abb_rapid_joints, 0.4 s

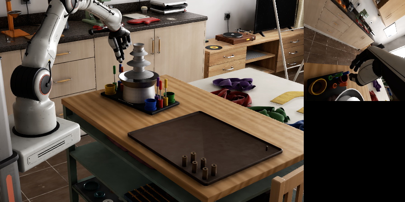R joints -12 38 77 10 27 -48, 829 191 1056, 19 -13 -97, 81 59 8, 15, tips 21 48 176, 33 85 179, 9 84 178, -14 57 94, -30 55 85. Torso joints 595. Base. Camera -938 -1165 1703, 78 51 -37, 55 -84 0
MoveAbsJ [-11.7,37.6,77.1,9.8,27.0,-47.9], vmax, fine, tool0;
g_MoveTo 15.4;
Set_thumb [21.3,47.8,176.4];
Set_index [33.4,84.7,178.5];
Set_middle [9.3,84.4,177.9];
Set_ring [-13.8,57.0,94.1];
Set_little [-30.2,55.5,84.8];
Set_torso [595.0];
Set_base [0.0,0.0,0.0];

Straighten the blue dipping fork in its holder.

MoveAbsJ [-11.9,38.6,77.4,9.4,26.3,-47.3], vmax, fine, tool0;
g_MoveTo 15.2;
Set_thumb [21.3,47.9,176.4];
Set_index [33.8,85.3,177.9];
Set_little [-29.4,55.5,84.2];
Set_base [0.2,0.0,0.0];
